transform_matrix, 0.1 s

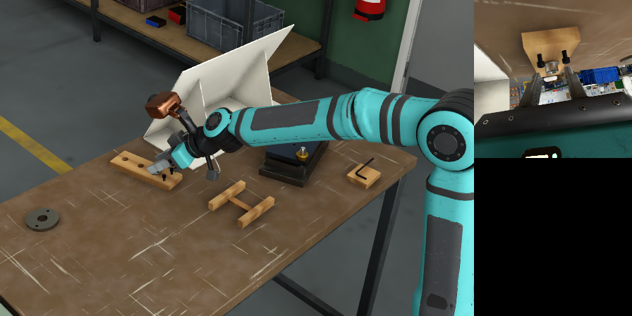R 820 11 863, 75 21 -63, -27 96 0, 41. Camera -39 1036 1831, 43 -70 -58, -83 -56 6
matrix: -0.608 -0.272 0.746 0.820 -0.169 0.962 0.213 0.011 -0.776 0.003 -0.631 0.863; gripper: 0.041

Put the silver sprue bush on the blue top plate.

matrix: -0.608 -0.272 0.746 0.820 -0.170 0.962 0.213 0.011 -0.776 0.003 -0.631 0.859
